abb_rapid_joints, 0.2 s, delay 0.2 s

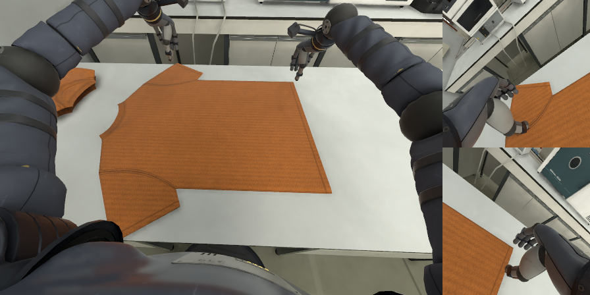R joints 89 17 -78 47 68 -63 22, 770 -137 76, 0 0 -100, 99 17 0, 48, tips 15 15 125, 21 78 125, 4 78 125, -12 79 122, -27 81 110. L joints 94 42 -79 67 67 -73 35, 713 325 133, -1 0 -100, -99 -16 1, 63, tips 15 -8 124, 21 -86 126, 4 -86 125, -12 -86 122, -28 -88 109. Torso joints 636. Base. Head 12 55. Camera 121 15 436, 56 12 -82, 21 -98 0
T_ROB_R: MoveAbsJ [88.8,16.9,-78.0,46.6,68.4,-63.0,21.6], vmax, fine, tool0;
T_ROB_R: g_MoveTo 47.9;
T_ROB_R: Set_thumb [14.9,15.3,124.5];
T_ROB_R: Set_index [21.0,78.1,125.2];
T_ROB_R: Set_middle [4.1,78.3,125.2];
T_ROB_R: Set_ring [-12.4,79.2,121.7];
T_ROB_R: Set_little [-27.5,81.0,109.6];
T_ROB_L: MoveAbsJ [93.8,42.3,-79.1,67.2,67.0,-73.0,34.8], vmax, fine, tool0;
T_ROB_L: g_MoveTo 62.6;
T_ROB_L: Set_thumb [14.9,-8.1,124.2];
T_ROB_L: Set_index [21.0,-85.6,125.6];
T_ROB_L: Set_middle [4.1,-85.8,125.4];
T_ROB_L: Set_ring [-12.4,-86.2,121.6];
T_ROB_L: Set_little [-27.6,-88.2,109.4];
Set_torso [635.6];
Set_base [0.0,0.0,0.0];
Set_head [12.0,55.0];

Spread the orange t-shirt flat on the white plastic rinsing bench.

T_ROB_R: MoveAbsJ [87.6,15.3,-77.9,43.7,68.1,-61.2,20.4], vmax, fine, tool0;
T_ROB_R: g_MoveTo 48.2;
T_ROB_R: Set_thumb [15.4,14.9,124.2];
T_ROB_R: Set_index [20.9,78.6,125.1];
T_ROB_R: Set_middle [4.1,78.6,125.4];
T_ROB_R: Set_little [-27.4,80.9,109.6];
T_ROB_L: MoveAbsJ [90.6,36.1,-79.3,52.1,67.0,-65.4,27.9], vmax, fine, tool0;
T_ROB_L: Set_thumb [15.4,-7.6,124.5];
T_ROB_L: Set_index [21.0,-86.4,125.5];
T_ROB_L: Set_middle [4.1,-85.9,125.3];
T_ROB_L: Set_ring [-12.4,-86.0,121.6];
T_ROB_L: Set_little [-27.5,-88.1,109.5];
